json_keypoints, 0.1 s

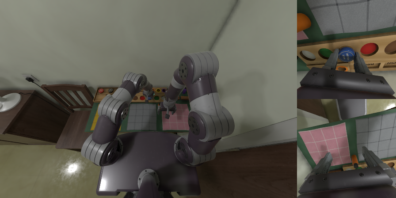R 326 -128 152, 0 0 -100, 0 100 0, 94. L 538 -9 39, 23 -8 -97, 33 94 0, 48. Base. Head 0 58. Camera 12 -1 845, 53 0 -85, 0 -100 0
{"right": {"points": [326.5, -127.6, 271.9, 326.3, -184.7, 151.9, 326.3, -70.7, 151.8]}, "left": {"points": [510.5, 0.5, 155.8, 549.3, 23.6, 39.5, 526.5, -40.8, 39.2]}, "base": [0.0, 0.0, 0.000], "head": [0.002, 1.010]}

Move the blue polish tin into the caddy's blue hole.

{"right": {"points": [326.3, -127.6, 271.9, 326.2, -184.8, 151.9, 326.2, -70.8, 151.8]}, "left": {"points": [510.3, 0.2, 154.9, 551.6, 30.4, 38.7, 523.9, -48.2, 38.3]}, "base": [0.1, 0.1, 0.000]}
